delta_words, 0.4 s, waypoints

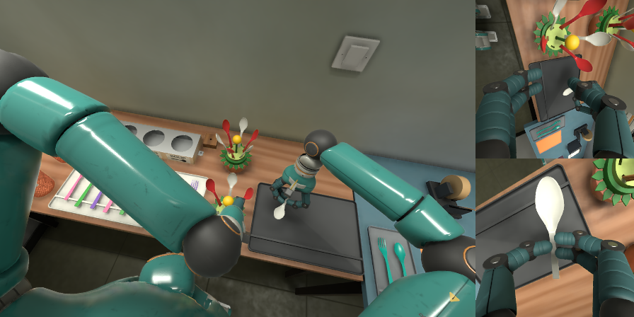R 173 610 243, -15 97 -21, -82 0 57, 2, tips 0 -12 130, 12 8 131, -12 7 131. L 16 496 142, 15 91 38, 28 -41 87, 36, tips 0 27 145, 12 -26 146, -12 -26 147. Base. Camera 1588, 4 84 54, 100 -5 0

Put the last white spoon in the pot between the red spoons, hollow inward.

R left 5 up 49 near 23 tipnear 6 ccw 5 tipleft 5 close 2t500505497i500496498m500495498 L right 69 up 31 near 19 tipaway 15 cw 3 tipright 5 open 1t500500500i500500500m500500500 B500500500
